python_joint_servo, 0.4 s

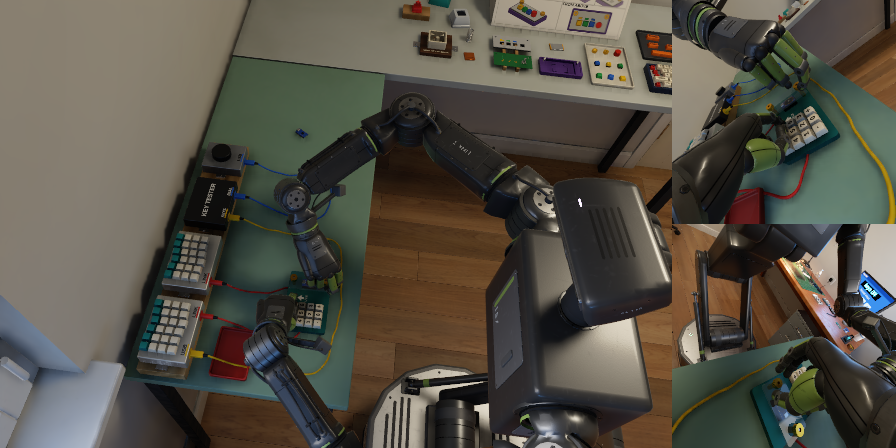R joints 92 44 -107 86 134 -77 -97, 422 -170 54, -5 4 -100, -62 78 6, 24, tips 13 26 124, 24 64 125, 6 65 125, -10 41 64, -21 39 59. L joints 50 7 -47 76 68 -75 -41, 498 -69 12, 0 -10 -99, -6 99 -10, 0, tips 33 -78 94, 29 -110 121, 6 -40 64, -10 -38 59, -22 -38 55. Torso joints 409. Base. Camera 380 390 1140, 3 -55 -84, -99 -12 4
right.servo_j([1.603, 0.762, -1.862, 1.502, 2.345, -1.339, -1.699])
right.gripper.move(0.024)
right.move_thumb(0.013, 0.026, 0.124)
right.move_index(0.024, 0.064, 0.125)
right.move_middle(0.006, 0.065, 0.125)
right.move_ring(-0.010, 0.041, 0.064)
right.move_little(-0.021, 0.039, 0.059)
left.servo_j([0.874, 0.128, -0.815, 1.323, 1.190, -1.301, -0.723])
left.gripper.move(0.000)
left.move_thumb(0.033, -0.078, 0.094)
left.move_index(0.029, -0.110, 0.121)
left.move_middle(0.006, -0.040, 0.064)
left.move_ring(-0.010, -0.038, 0.059)
left.move_little(-0.022, -0.038, 0.055)
torso.move(0.409)
base.move(0.000, 0.000, 0.000)

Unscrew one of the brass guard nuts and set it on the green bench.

right.servo_j([1.738, 1.023, -2.016, 1.877, 2.144, -0.732, -0.906])
right.gripper.move(0.021)
right.move_thumb(0.015, 0.029, 0.124)
right.move_index(0.024, 0.064, 0.126)
right.move_middle(0.006, 0.064, 0.125)
right.move_ring(-0.010, 0.040, 0.066)
left.servo_j([0.883, 0.123, -0.828, 1.314, 1.166, -1.319, -0.710])
left.move_thumb(0.033, -0.079, 0.094)
left.move_index(0.027, -0.100, 0.125)
left.move_little(-0.022, -0.038, 0.054)
torso.move(0.404)
